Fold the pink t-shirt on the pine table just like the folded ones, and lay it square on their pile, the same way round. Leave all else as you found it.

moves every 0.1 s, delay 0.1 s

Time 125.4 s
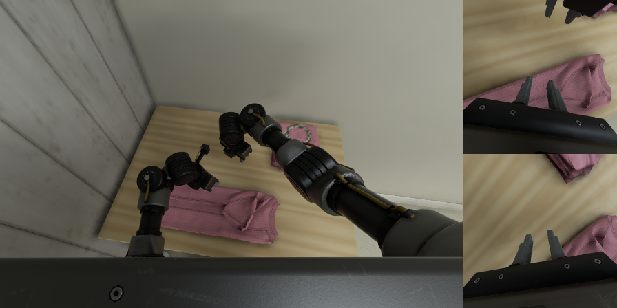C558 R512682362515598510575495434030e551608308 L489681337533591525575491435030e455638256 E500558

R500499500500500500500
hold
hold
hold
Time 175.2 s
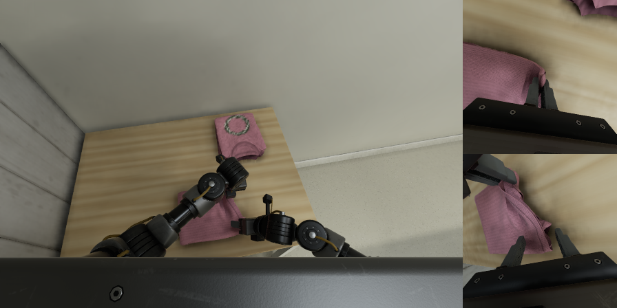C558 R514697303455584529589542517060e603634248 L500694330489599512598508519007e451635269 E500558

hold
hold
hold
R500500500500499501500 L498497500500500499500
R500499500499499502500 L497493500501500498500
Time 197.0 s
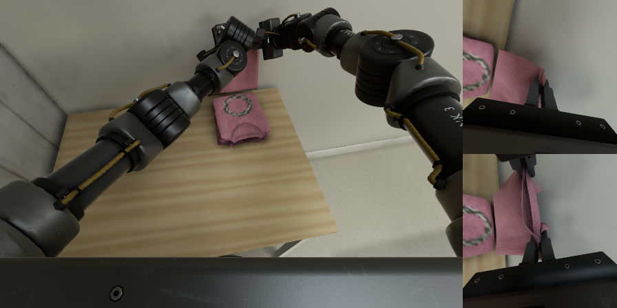C558 R520611436441555559480419555008e574558333 L492611426470564571478424560007e468580322 E500558

R500498499 L500499499
hold
L500499500
hold
hold
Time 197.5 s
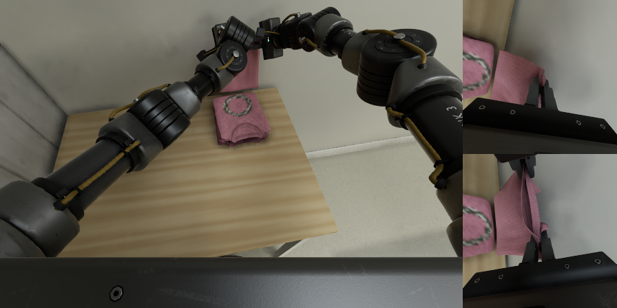C558 R520610436441555559480419555008e574558333 L492610426470564571478424560007e468580322 E500558

hold
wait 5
R499505500 L499505499
R499511499 L499511498
R498515498 L498515497500499501500
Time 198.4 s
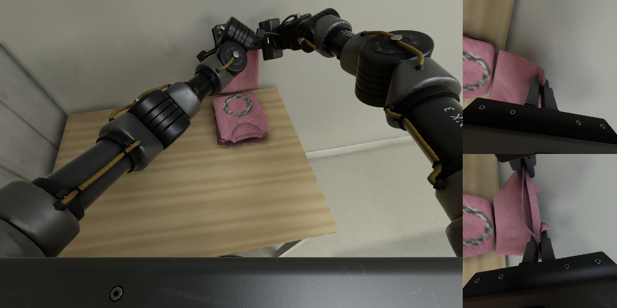C558 R520612436440555559480419555008e574558333 L492612426470564571478424561007e468581322 E500558

R499513497 L499514497
R500512496 L500512496
R502509495500500500500 L500510495
R502508491499501499500 L501507492499501500500
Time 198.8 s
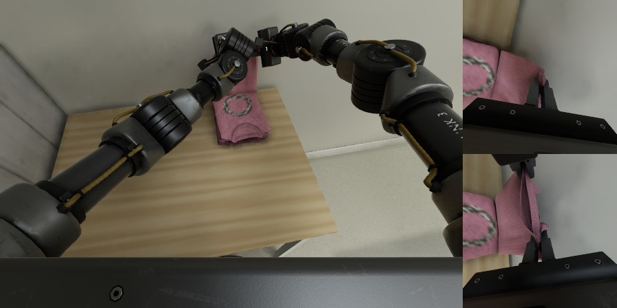C558 R520617435441555559480419555008e573562332 L491617424469564570478423560007e469583320 E500558

R502507487498501499500 L502507489
R503506484498501500500 L503506486499501500500
R504505482499501500500 L503506484499502500500e485518496
R504506482499502499500 L503507483
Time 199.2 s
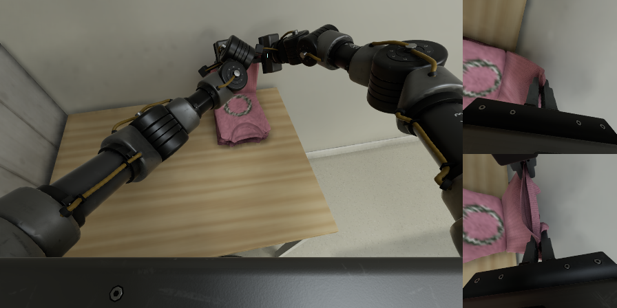C558 R521620430442556559480420557008e581561332 L492620420470565570479424562007e467588319 E500558

R504507483 L503508484500501500500
R503508483499501500500 L503508485
R504510483499501500500 L502509486500501500500
R504510484499501500500e514501497 L503510486
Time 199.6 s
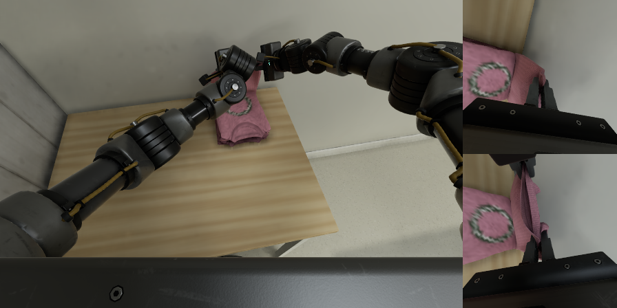C558 R523623422444558559481421559008e591561330 L494623413472565570480424562007e462594317 E500558

R504510484499501500500e513501497 L504511485
R504511484499501500500e513503496 L503512485499500500500
R503512484 L503512486500501500500
R504512485500501500500 L503511486
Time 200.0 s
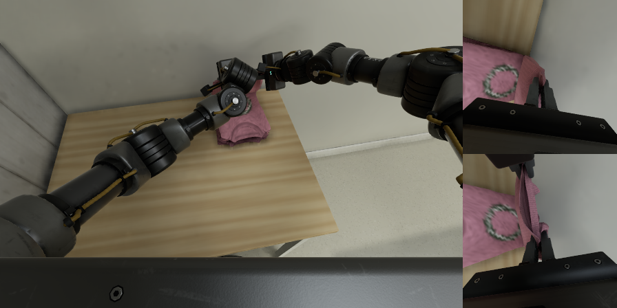C558 R524627417445558560482422560008e597562328 L495627408472566570481425563007e459598315 E500558

R503512485 L503512486501501501500
R503512485501501500500 L503512486501501501500
R503513485502501501500 L503512487502501501500
R504513486502502501500 L503513487502501501500
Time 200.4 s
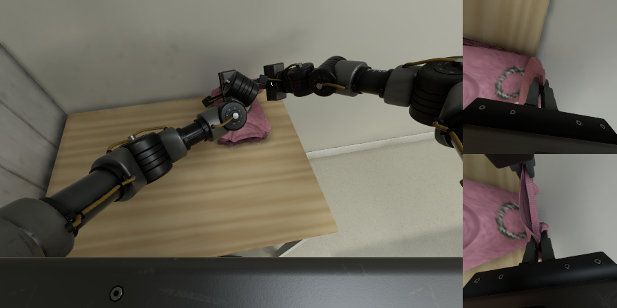C558 R526633410446558561483421559008e602565326 L496632402473564572483424562007e456602313 E500558

R504512487 L503513488502501500500
R503513487502501500500 L503513488502501500500
R503513487502501500500 L502513488503501501500
R502513487502501501500 L502512489503501501500
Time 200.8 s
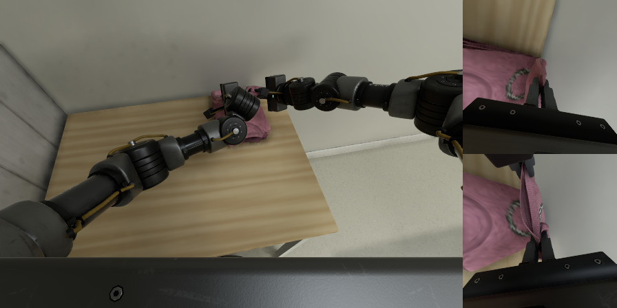C558 R527637405446556563485420558008e606569323 L498637397474562574484422560007e454605311 E500558

R502512488502501501500 L502512489
R503512488502501501500e505508495 L502512489502500500500
R503512489502500500500 L503512489503501501500
R502511489503500500500 L502511490503501501500e496503499
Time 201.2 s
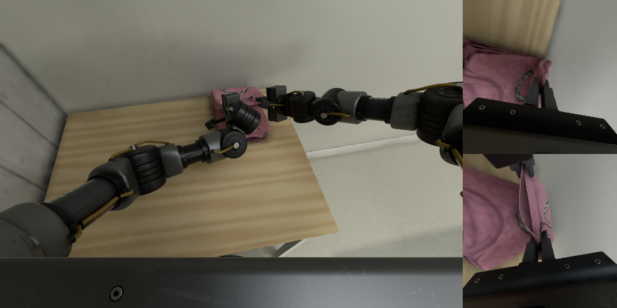C558 R529643399447554566486418556008e609573321 L499643392474559577486419557007e453607309 E500558

R502511489503501501500 L502511491503500501500e497502499
R502511490 L501511492503500500500
R502510492502501501500 L502510492503501500500
R502511491502500500500 L501510491
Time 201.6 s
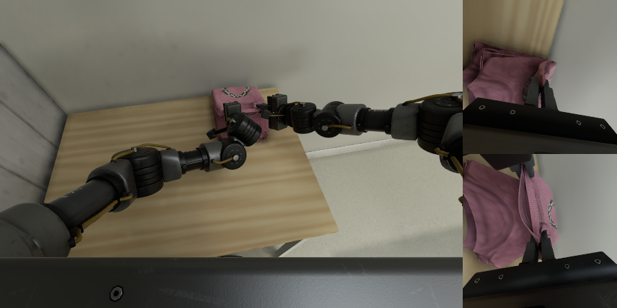C558 R529647396447551568487416553008e610577319 L500647389474556579487417554007e452608308 E500558

R502509492502500500500 L501509492502500501500
R501505495 L501506495
L501502498501500500500
hold
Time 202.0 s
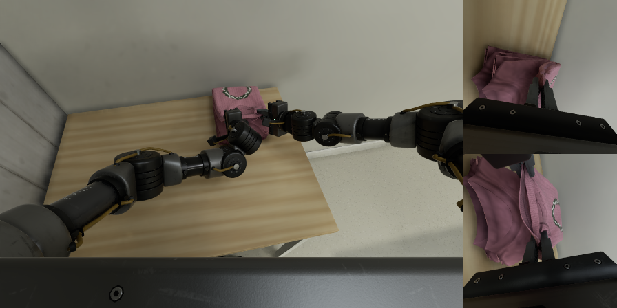C558 R530651393447550569488415552008e611581317 L500651386474553581488415552007e452609307 E500558

hold
hold
R500502497501501500500 L500502498501501500500
R501504495 L500504496
R501506493502502500500 L500506494502501501500
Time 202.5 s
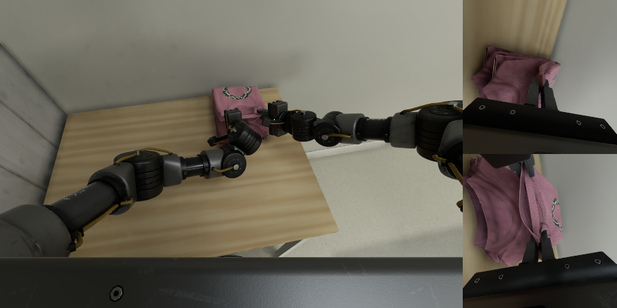C558 R530651393447549569488415551008e611581317 L500651386475553581488415551007e452610307 E500558

R501506492502503500500 L501506494502502501500
R501507491502503500500 L501506494502502500500
R501505492502502500500 L501506494502502500500
R501506492502502500500 L501505494502501500500
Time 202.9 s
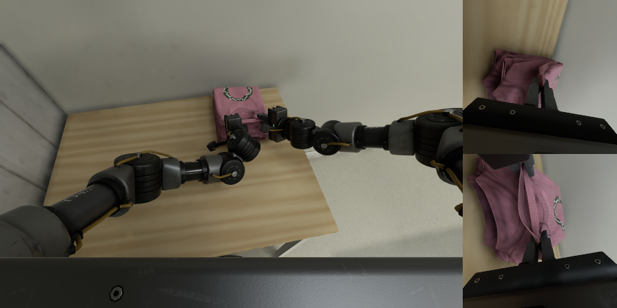C558 R530654390450548572490414549008e612584315 L500654383476551583490414550007e451611306 E500558

R501505493502502500500 L500505495502501501500
L500503497
hold
hold
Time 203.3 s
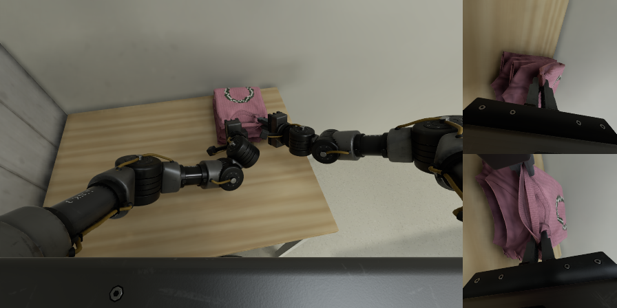C558 R531656387452546575491413548008e612587313 L501656381477548584491413548007e451612305 E500558

hold
hold
R500500499500500500516 L500499500500500500517
hold
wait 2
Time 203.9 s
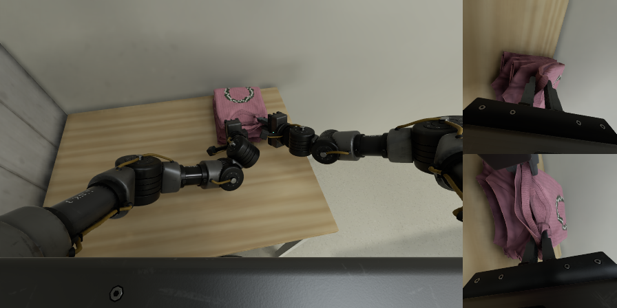C558 R531656387452546575491413548016e612587313 L501655381477548584491413548024e452612305 E500558

hold
R500501499
hold
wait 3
R501500496 L501500495
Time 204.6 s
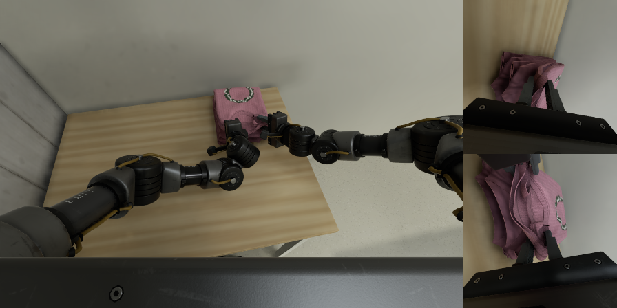C558 R531656387452546575491413548023e612587313 L501655381477548584491413548024e452612305 E500558

R501500491 L502500491
R502500488 L503500489
R503500488 L502499488
R503500487e506498497 L502499487
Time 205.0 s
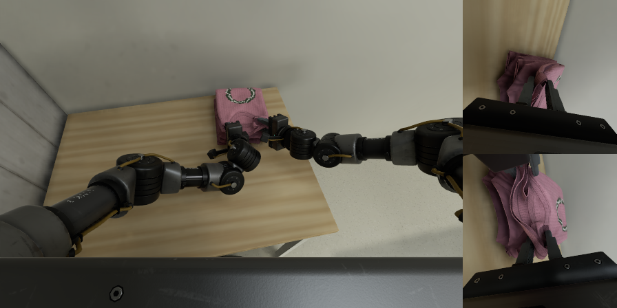C558 R531656384452546575491413548023e614587312 L501656378477548584491413548024e452611306 E500558

R503500486e507498497 L503499486
R503499485e507499496 L503500486
R503499485 L503499485e503491508
R503499485 L503498485e503487511
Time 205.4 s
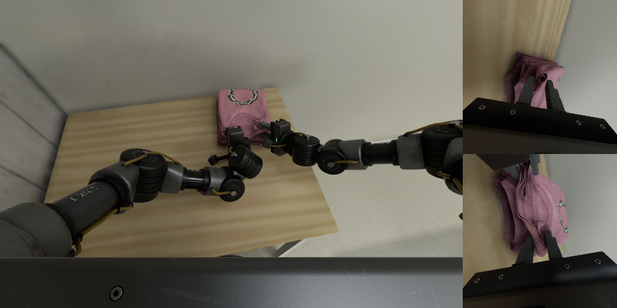C558 R533656378452546575491413548024e616587310 L502655372477548584491413548024e453610307 E500558

R503499485 L503498484e504485513
R502498485 L503498485e504484512
R503497485 L502498486e504484512
R503497486 L503497486e504485511
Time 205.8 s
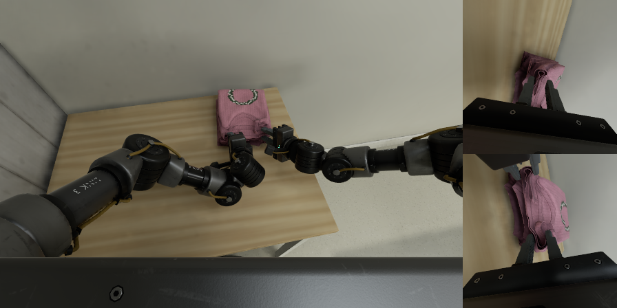C558 R534655372452546575491413548024e620588308 L504655366477548585491412548024e455604312 E500558

R502496487 L502496487
R502495489 L502495488
R502494490 L501494489
R501492491 L502493491
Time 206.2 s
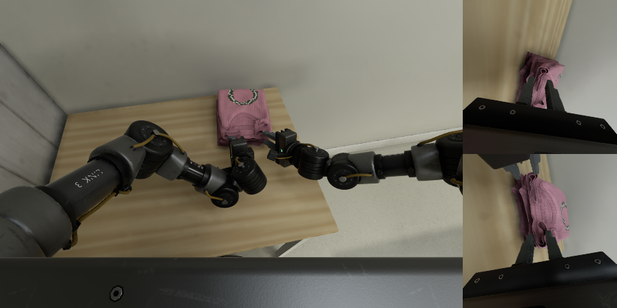C558 R535653366452546575491413548024e623588306 L505653361477548585491412548024e457597316 E500558

R501493492 L502493492e500489506
R501495495 L500495495e498494504
hold
hold
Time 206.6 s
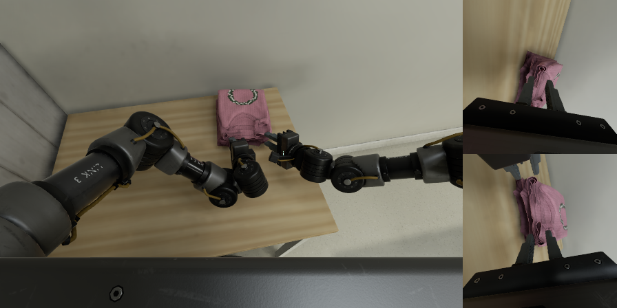C558 R535651364452546575491413548024e625587305 L505651358477548585491413548024e458593319 E500558

hold
hold
R499497504496501499508 L500500500499501499506
R498494507492502498500 L500500501
R497491510489503497500 L500500502499501499500
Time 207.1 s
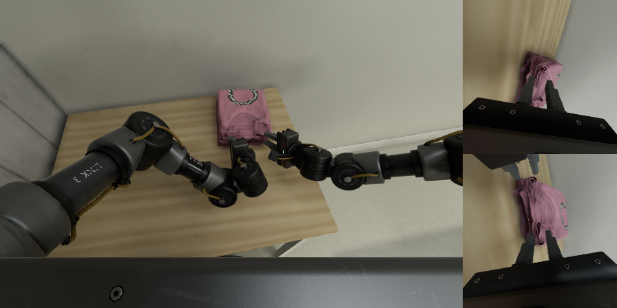C558 R535650365453549573491414551024e624586305 L505651358478549584491413549028e457593319 E500558

R497492510487503497500 L499500502499501499500
R497492511487503496500 L499499502499502499500
R498493511486504495500e485469523 L500499502499502500500
R498494512485504495500 L500499502498502499500
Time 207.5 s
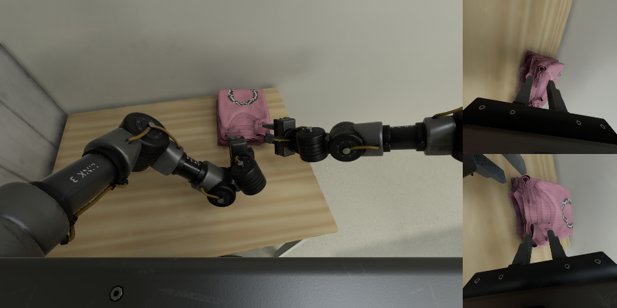C558 R534647369458563566489425565032e622576312 L505651359480551584491414550030e455594319 E500558

R498495513485504495500 L500500502498502499500
R497497513484504495500 L499500502498502499500
R497499513483504495500 L500500502498502499500
R497500513483502495500 L500500503498501499500
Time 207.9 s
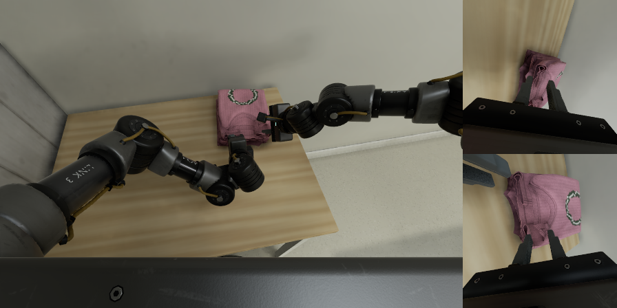C558 R533645374466578553489441580032e614565321 L505650360483553583492416553030e452595318 E500558

R497501512484501496500 L501500503498501499500
R497502512484501496500 L501500503498501499500
R496503511485501496500 L501500503498501499500
R495502511486501496500 L501500503498501499500
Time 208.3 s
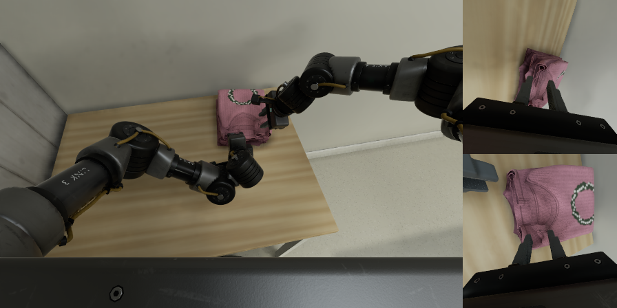C558 R532646380472590534488462592032e602560327 L505650361485556581491417556030e449598317 E500558

R496503511487501497500 L500500503498501499500
R497505510488500497500 L500500503499501499500
R497506508489500497500 L501500502499501499500
R498506505493500498500 L502500502
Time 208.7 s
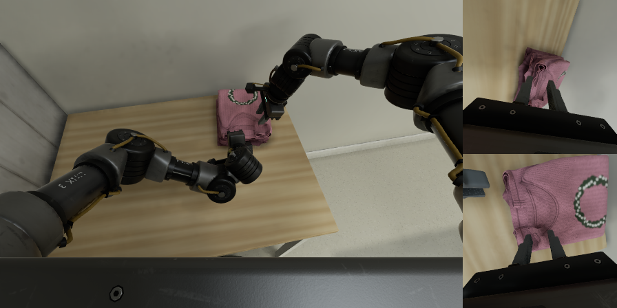C558 R530648384476596516488480597032e588558331 L506650362487558580491419558030e447601315 E500558

R499506502 L501499502499500500500
R500508500 L501500502499500500500
R501510500 L501500502498500500500
R500511501 L501500503
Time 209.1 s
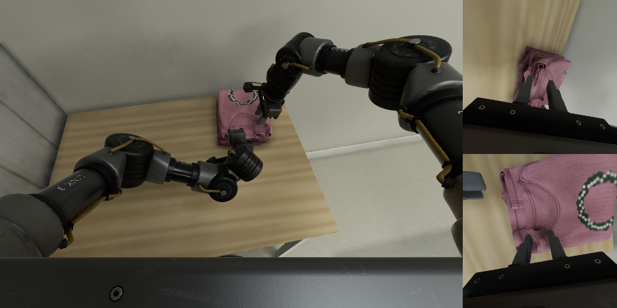C558 R530651385478597512487485598032e581559332 L506650363487560579491420559030e446603313 E500558

R500510501 L500499503499500500500
R499508501 L500500503499500499500
R500507500
R500504500 L501500501
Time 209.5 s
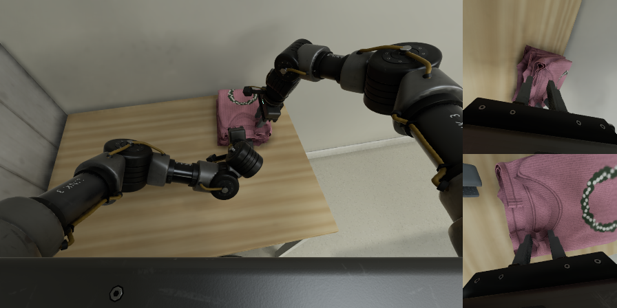C558 R530655385478597512487484598032e580562332 L506651364488562578490421561030e446606311 E500558

hold
R500500500
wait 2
R500500499500500500497
R500501497
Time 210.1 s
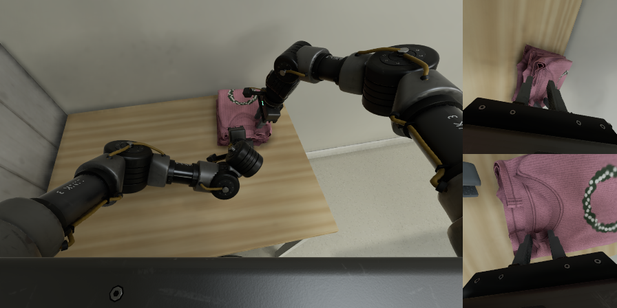C558 R530656385478597513487484598032e579563332 L507650365488562578490421561030e446606311 E500558

R501502496
R501502496
hold
hold
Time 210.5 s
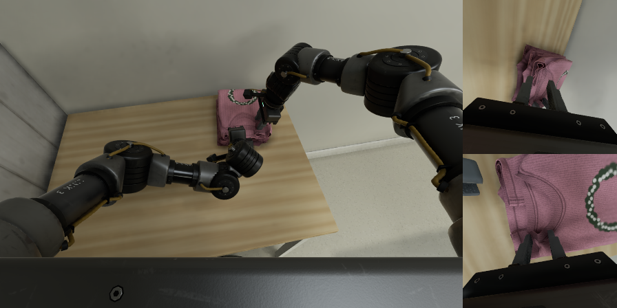C558 R530656384478597513487484598032e581564331 L507650365488562578490421561030e445606311 E500558

R500499500500500500497
hold
R500500500500500500497
hold
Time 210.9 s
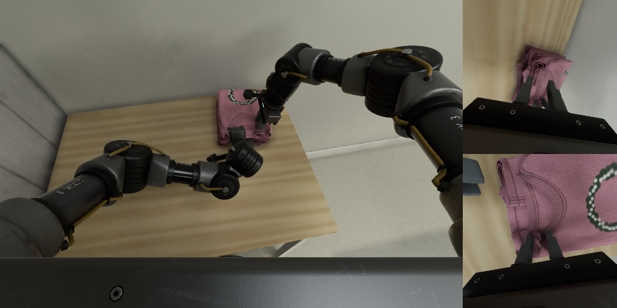C558 R530656384478597513487484598026e581564331 L507650365488562578490421561030e446606311 E500558

R500500500500500500497
hold
R499500500500500500497
hold
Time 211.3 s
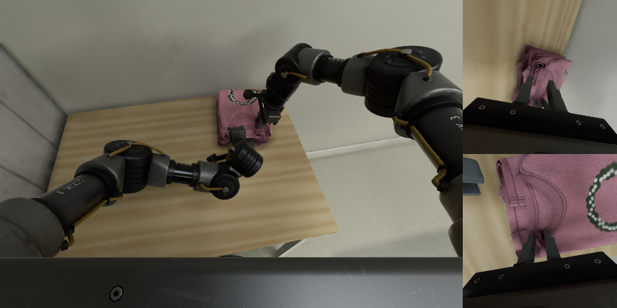C558 R530656384478597513487484598020e581564331 L507650365488562578490421561030e446606311 E500558

R500500499500500500492
R500499500500500500492
R500499500500500500495
hold
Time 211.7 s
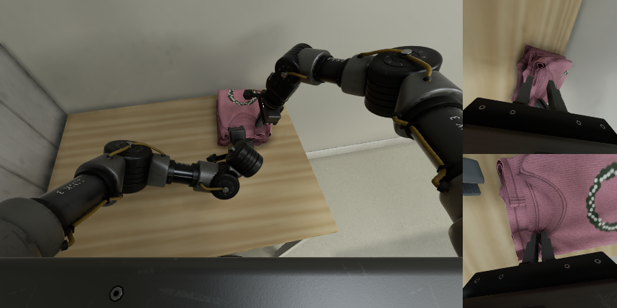C558 R530656384478597513488484598008e581564331 L507650365488562578490421561030e446606311 E500558

hold
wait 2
R500497499
R500493499
R500490499501500500500e505490501
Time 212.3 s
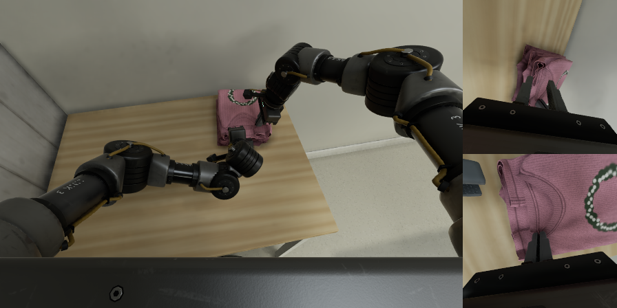C558 R530655383478597513487484598003e581563331 L507650365488562578490421561030e445606311 E500558

R500489498502500500500
R499489497503500500500
R499489497504500501500
R499490497505500501500
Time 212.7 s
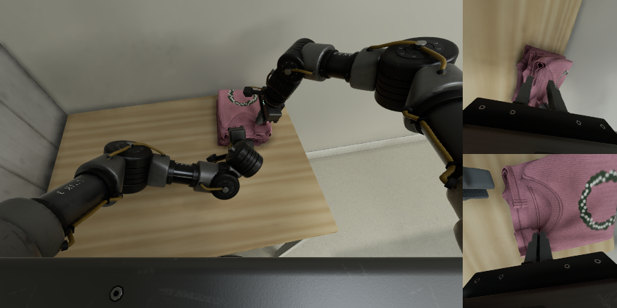C558 R530651383478596516488481597003e584560332 L507651365488561578490421561030e446606311 E500558

R499491497505500501500
R499495497
hold
hold
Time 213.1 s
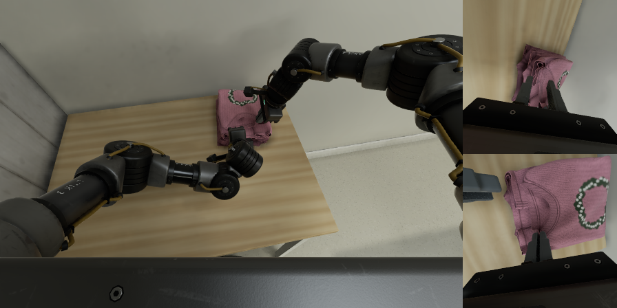C558 R529648382476595521488476596003e589558331 L507651365488561578490421561030e445606311 E500558

hold
hold
R501500499501500500500
R503500497502500500500
R504501496503500500500
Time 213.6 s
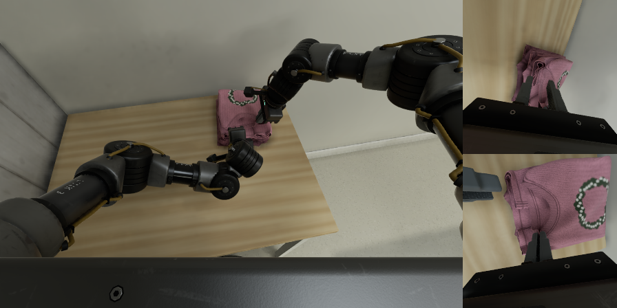C558 R529648382476595521488475596003e589559331 L507651365488562578490421561030e446606311 E500558

R504502496503500501500
R504502496503500501500
R504502496503500500500
R505501496503500500500
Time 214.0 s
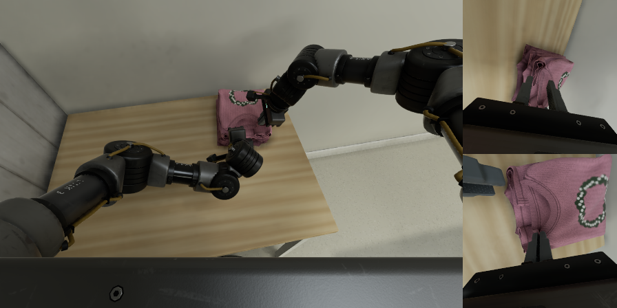C558 R531649380476594525488471595003e594559330 L507651365488561578490421561030e445606311 E500558

R504501496503500501500
R504501497503500501500
R504502497503500500500
R502501498
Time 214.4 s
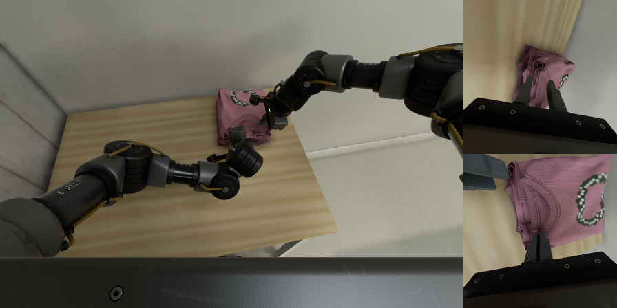C558 R533650379475592529488467594003e598560328 L507651365488562578490421561030e446606311 E500558

hold
hold
hold
hold
hold
